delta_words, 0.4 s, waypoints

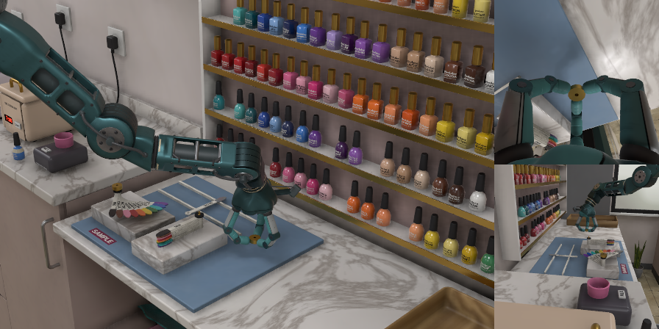R 12 842 1383, 0 100 0, -29 0 -96, 22, tips 0 -19 136, 17 10 136, -16 9 136. Base. Camera 1709, 0 43 91, 100 1 0

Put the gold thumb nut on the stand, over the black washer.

R up 22 close 15t500502499i497497498m503497499 B500500500
